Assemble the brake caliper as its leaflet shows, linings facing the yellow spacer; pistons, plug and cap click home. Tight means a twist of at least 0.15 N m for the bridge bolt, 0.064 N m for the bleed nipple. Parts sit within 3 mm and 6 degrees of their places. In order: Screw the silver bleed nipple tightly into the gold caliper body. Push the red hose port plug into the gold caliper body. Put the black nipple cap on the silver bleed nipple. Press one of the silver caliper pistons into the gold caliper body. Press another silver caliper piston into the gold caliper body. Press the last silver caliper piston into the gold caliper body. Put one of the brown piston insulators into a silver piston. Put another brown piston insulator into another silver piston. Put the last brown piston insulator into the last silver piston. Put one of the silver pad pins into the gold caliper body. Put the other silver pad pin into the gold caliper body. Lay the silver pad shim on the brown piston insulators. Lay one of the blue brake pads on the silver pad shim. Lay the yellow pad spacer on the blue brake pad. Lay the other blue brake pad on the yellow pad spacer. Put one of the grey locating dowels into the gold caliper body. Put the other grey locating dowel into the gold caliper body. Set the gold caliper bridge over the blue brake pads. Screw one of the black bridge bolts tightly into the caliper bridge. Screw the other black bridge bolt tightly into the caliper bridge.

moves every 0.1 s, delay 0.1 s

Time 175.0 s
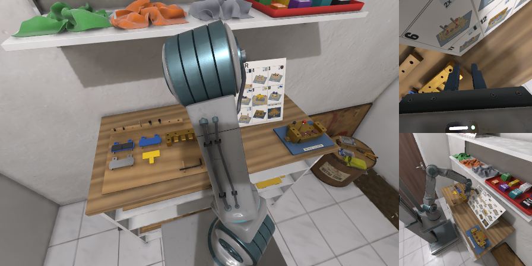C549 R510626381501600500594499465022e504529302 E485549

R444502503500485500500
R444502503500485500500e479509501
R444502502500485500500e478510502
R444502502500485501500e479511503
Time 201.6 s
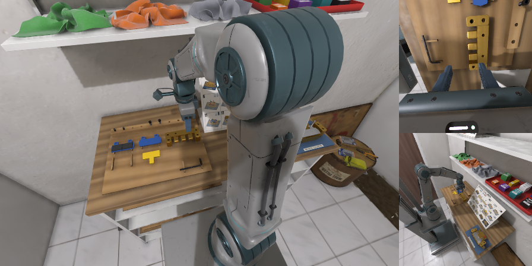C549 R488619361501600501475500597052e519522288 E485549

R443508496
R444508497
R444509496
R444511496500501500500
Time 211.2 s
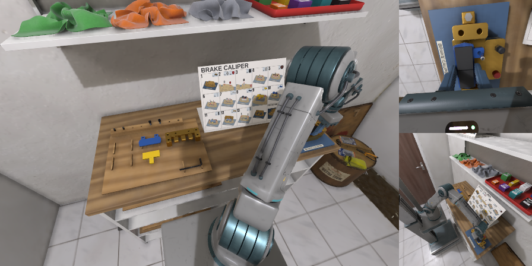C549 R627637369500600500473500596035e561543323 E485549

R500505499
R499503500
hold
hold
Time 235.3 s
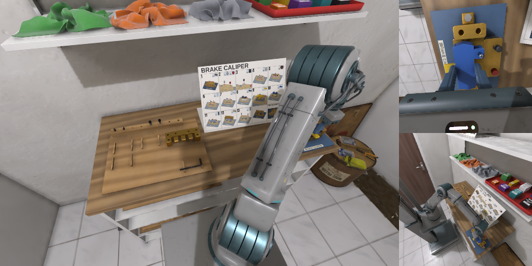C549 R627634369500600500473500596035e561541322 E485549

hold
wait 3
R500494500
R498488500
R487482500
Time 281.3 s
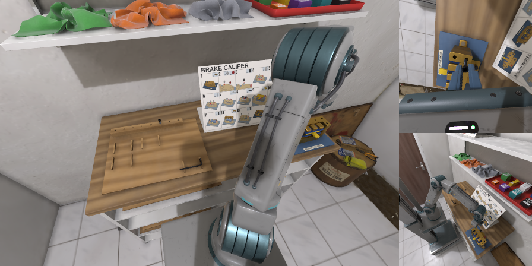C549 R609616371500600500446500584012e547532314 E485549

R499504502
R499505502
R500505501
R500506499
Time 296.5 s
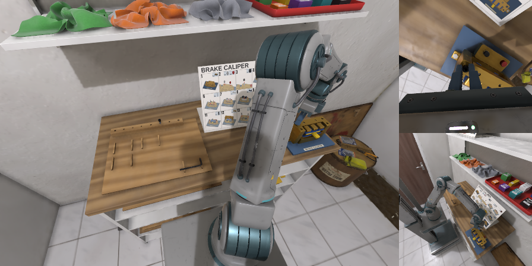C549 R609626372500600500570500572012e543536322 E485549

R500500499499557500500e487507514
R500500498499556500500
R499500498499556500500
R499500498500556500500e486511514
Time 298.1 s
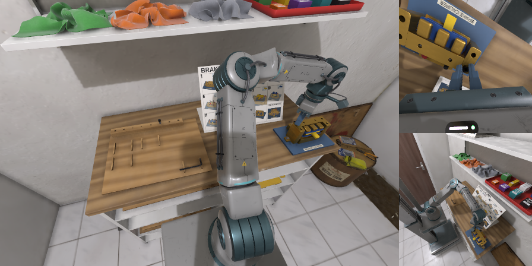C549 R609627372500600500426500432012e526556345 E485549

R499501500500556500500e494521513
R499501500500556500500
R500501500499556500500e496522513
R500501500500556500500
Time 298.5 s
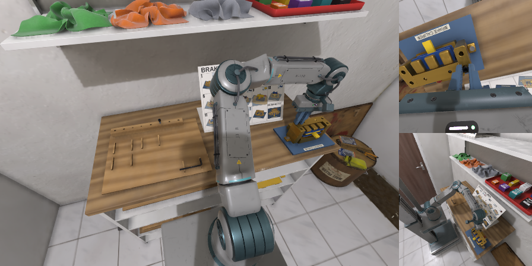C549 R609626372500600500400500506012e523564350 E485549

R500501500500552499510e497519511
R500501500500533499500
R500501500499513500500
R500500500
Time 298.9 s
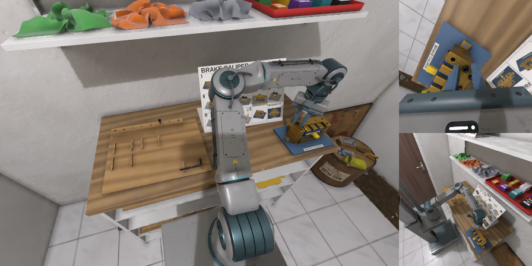C549 R609627372501600500420501560022e522572354 E485549

R500500500500500500500
R500500500
hold
hold
hold
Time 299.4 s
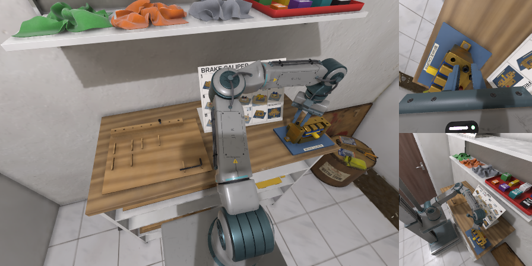C549 R609627372500600499421501561022e522572354 E485549

R500500500500478500500
R500500500500455500500e502486492
R500499500500444500500
R500500500500444500500e503482490
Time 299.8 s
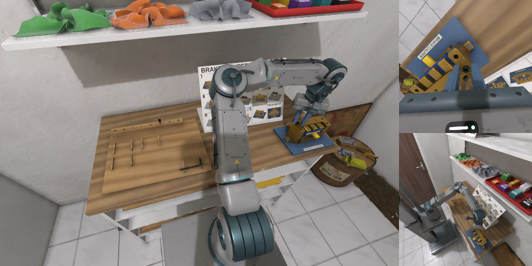C549 R609627372501600500403501525022e523568353 E485549

R500499500500444501500
R500500499500444501500
R500499500500444500500e505482487
R500500500500444500500
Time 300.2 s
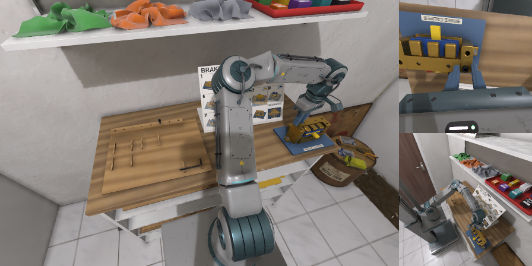C549 R609627372500600500415500448022e525560348 E485549

R500500500500443500500
R500499500500443500500e507482486
R499499500500444500500
R499500500500444500500
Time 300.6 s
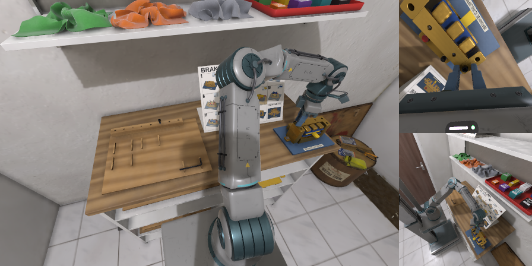C549 R609627372500600500479500402022e527553342 E485549

R501500499500444500500e510484485
R500499499500444500500
R499500501499444500500
R500499500500444500500
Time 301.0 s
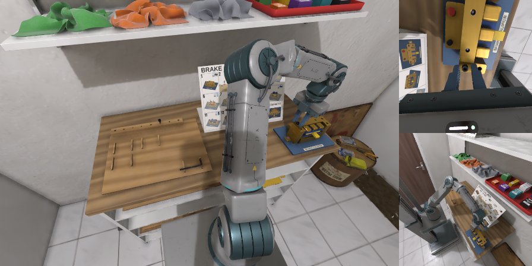C549 R609627372500600500556500417022e531546335 E485549

R501499500500444500500e512489487
R500500500500444500500
R499500501500444500500
R500500500500444500500
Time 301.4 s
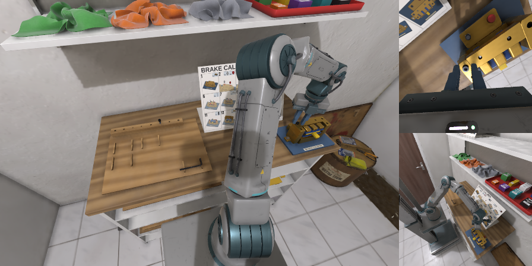C549 R609627372501600500599499483022e536541329 E485549

R501499499500444500500e511493489
R500500500499444500500
R499500500499444500500
R500500500500444500500
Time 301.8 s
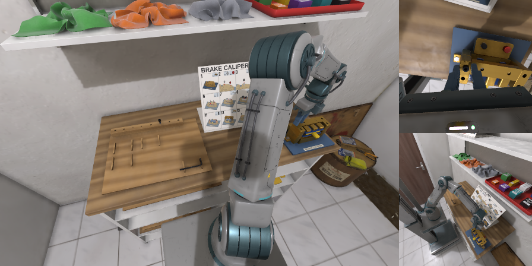C549 R609627372501600499574500567022e543537323 E485549

R500500499500444500500
R500500500500447500500
R500499500500466501500
R500499500500487500500
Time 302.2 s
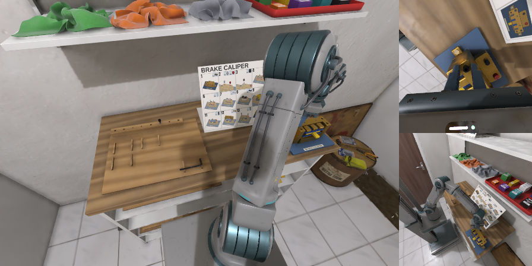C549 R609627372501600499517501598022e546535319 E485549

R499500501500498500500
R499500500500500500478
hold
hold
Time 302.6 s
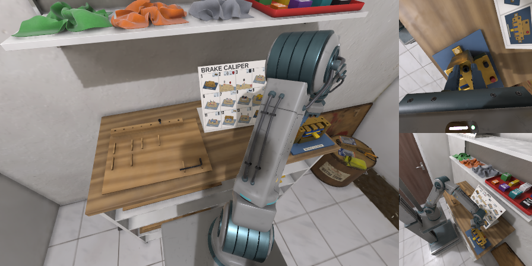C549 R609627372501600499513501599012e547535319 E485549

hold
hold
hold
R500500499500522500500e493503507
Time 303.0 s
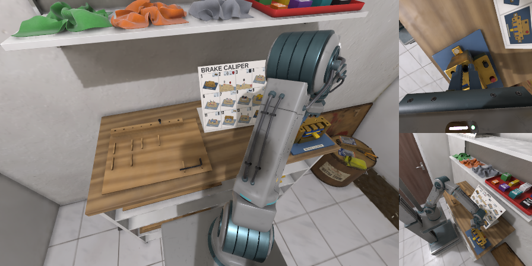C549 R609627372500600500513500599011e547535319 E485549

R500500499500545500500
R500500499499556500500
R500500499500556500500
R500500499500557500500
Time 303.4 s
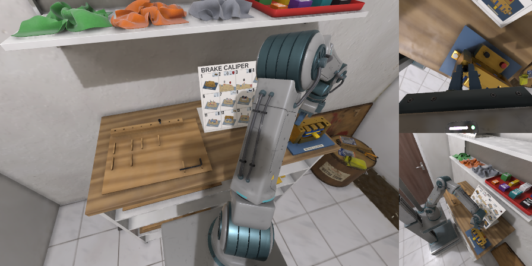C549 R609627372500600500566500575011e544536322 E485549

R500500499499557500500e487508514
R500500498499557500500
R500500498499556500500
R500501498500556500500e486511515
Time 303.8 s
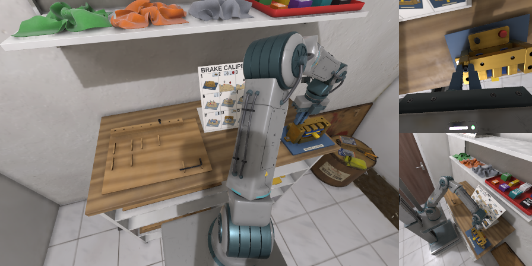C549 R609627372500600500600500504011e539539326 E485549

R499501498500557500500
R499501498499557500500
R499501498499557500500
R499501498499556500500e487515517
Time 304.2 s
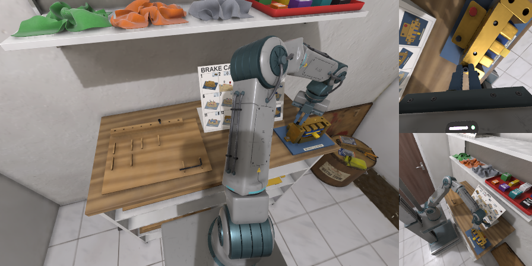C549 R609627372501600500565500424011e533544333 E485549

R499501498499556500500
R499501499499557500500
R499501499500557500500e489519517
R499501499500556500500
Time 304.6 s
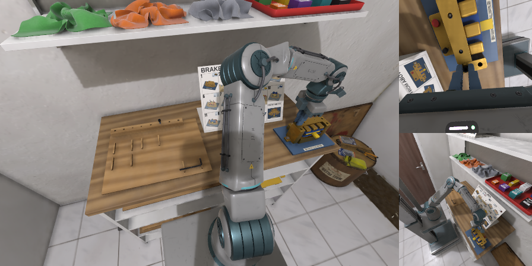C549 R609627372501600500500500400011e529549338 E485549

R499501499500556500500
R499501499500557500500e491520516
R499501499500557500500
R499501499500557500500
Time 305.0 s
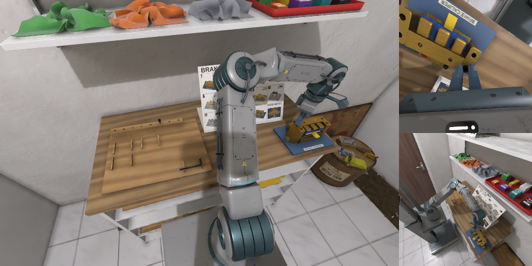C549 R609627372501600500428500431010e526556345 E485549

R499501500500556500500e494521514
R500501500500556500500
R500501500500556500500e496522513
R500501500500557500500
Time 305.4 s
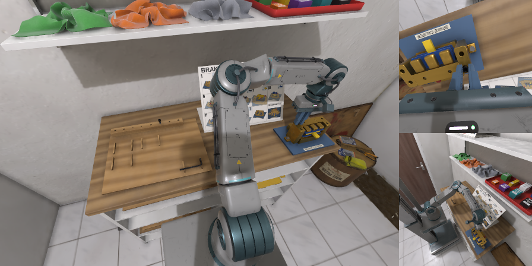C549 R609627372500600500400500503010e523564350 E485549

R500501500499553500512
R500501500499534500500e498514507
hold
R500501500500502500500
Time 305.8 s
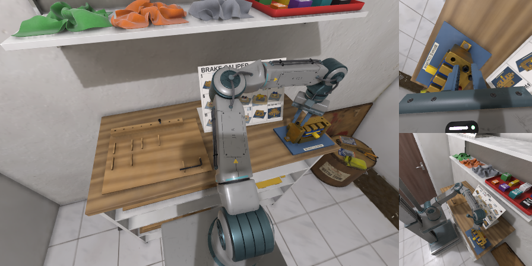C549 R609627372500600499420501560022e523571354 E485549

hold
hold
R500500500500478500500
R500499500500455500500
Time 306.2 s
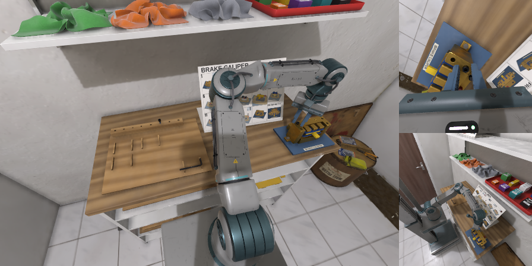C549 R609627372500600499419500558022e523572354 E485549

R500499500500444500500e501481490
R500499500500444500500
R500500500500444500500e503483490
R500499499500444500500
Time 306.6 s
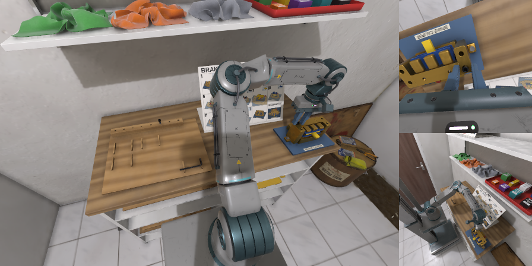C549 R609627372500600499401500484022e523565350 E485549

R500500500500444500500
R500500500500444500500e507481487
R500499500500444500500
R500499500500444500500
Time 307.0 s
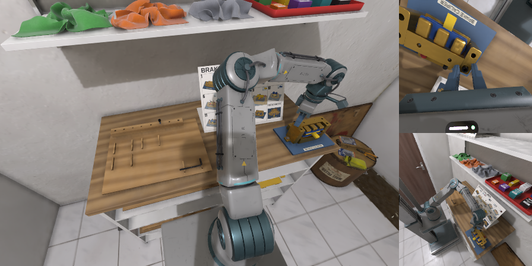C549 R609627372501600500443500418022e525557345 E485549

R500499500500443500500e509483486
R500500500499443500500
R499500500499444500500
R500499500500444501500
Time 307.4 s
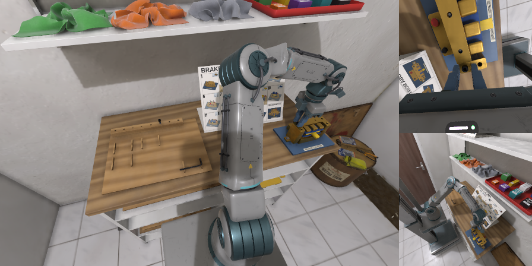C549 R609627372501600499520499402022e529550339 E485549

R500499499500444501500e512487485
R500500500500444500500
R499500501500444500500
R500499500500444500500
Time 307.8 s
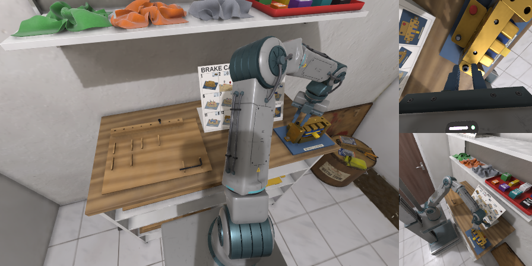C549 R609627372500600500585499447022e534543332 E485549

R501500500500444500500e511490488
R500500500500444500500
R500500500500444500500
R500499500500444500500
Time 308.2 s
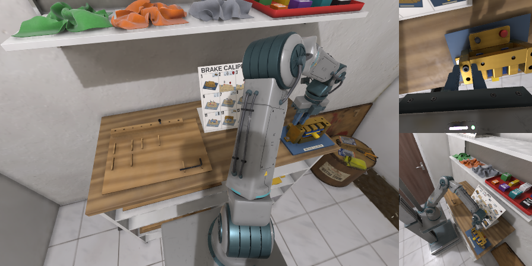C549 R609627372500600500597500524022e539539327 E485549

R500500500500444500500e510495489
R500500500500444500500
R500500500500444500500
R500499500500447500500
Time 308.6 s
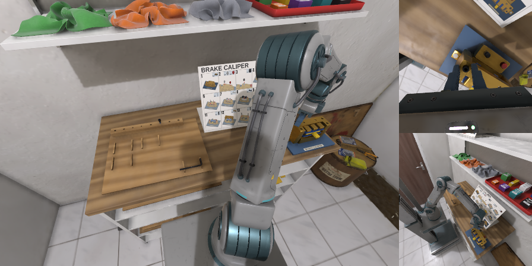C549 R609627372500600500550500587022e544536322 E485549

R499500500500466500500
R499500500500487500500
hold
R500500500500500500478
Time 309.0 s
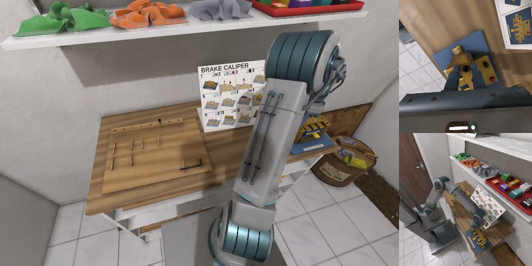C549 R609627372501600500512500599022e547535319 E485549

hold
R500500499
hold
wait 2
R500500499500523500500
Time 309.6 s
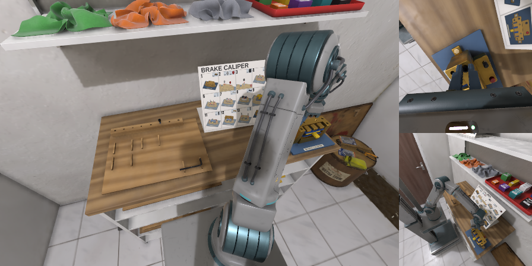C549 R609627372501600500512500599011e547535319 E485549

R500500499500545500500e490504511
R500500499500556500500
R500500499499557500500
R500500499499557500500
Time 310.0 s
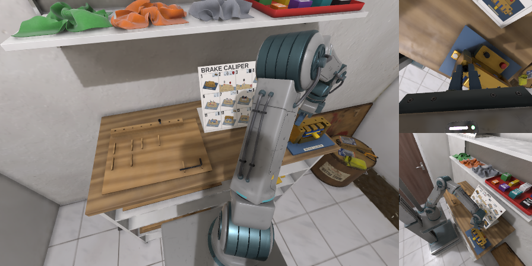C549 R609627372500600500566500575011e544536322 E485549

R500500499500557500500e487508513
R500500499500556500500
R500500499500556500500
R500500498499557500500
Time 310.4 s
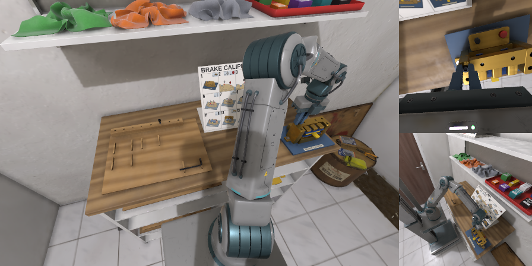C549 R609627372500600500600500495011e538540328 E485549

R499500498499557500500e486512516
R499500498499557500500
R499500498500557500500
R499500499500557500500e487515517
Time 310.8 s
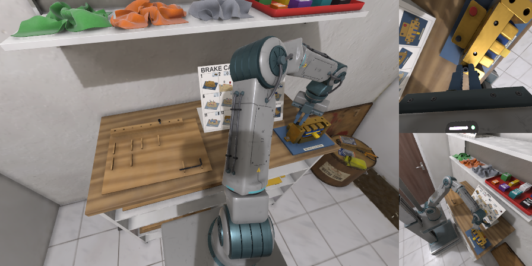C549 R609627372501600500565500424011e533544334 E485549

R499500499499556500500
R499501499499556500500
R499501499500556500500e489518516
R499501499500557500500
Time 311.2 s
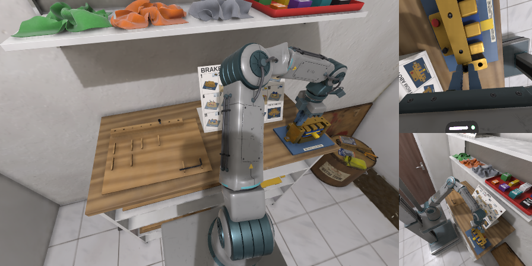C549 R609627372501600500500500400011e529549339 E485549

R499501499500557500500
R499501499500556500500e491520516
R499501499500556500500
R499501499500557500500
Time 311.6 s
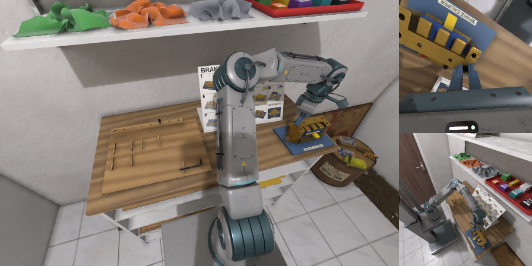C549 R609627372500600500428500431011e525557345 E485549

R500501499500557500500e494521513
R500501500499556500500
R500501500499556500500e496522513
R500501500500556500500
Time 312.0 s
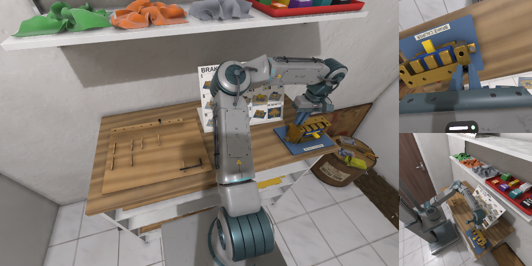C549 R609627372500600499400500504011e523565350 E485549

R500501500500553499500e497519510
R500501500500534499500
R500501500500514499500
hold
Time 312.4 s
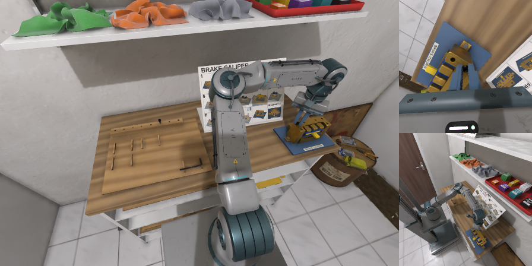C549 R609627372500600500420500560011e522572354 E485549

hold
R500501500500499500512
hold
hold
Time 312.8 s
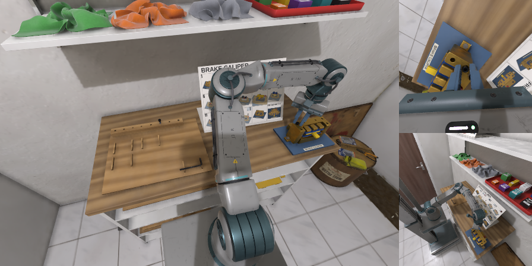C549 R609627372500600500420500560023e522572354 E485549

hold
R500500500500497500500
R500500500500481500500
R500499500500463500500e502489494
R500499499500453500500
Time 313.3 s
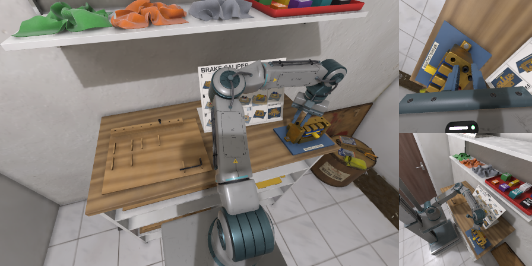C549 R609627372500600500414501552023e522571353 E485549

R500500500499451500500
R500499500500451500500e503484491
R500499500500455500500
R500500500500471500500
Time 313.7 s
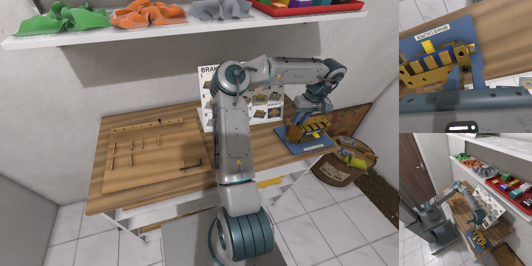C549 R609627372501600500401500486023e523564350 E485549

hold
R500500500500498500500
R500500500500500500478
hold
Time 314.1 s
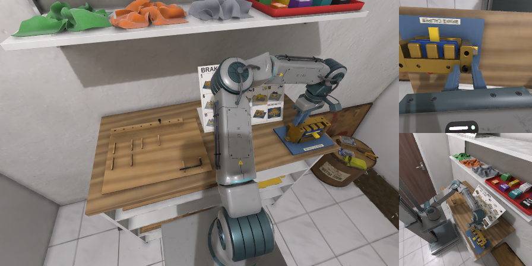C549 R609627372501600500408500461023e524562348 E485549

hold
hold
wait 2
R500500500500521500500
R500500499500542500500e497515510
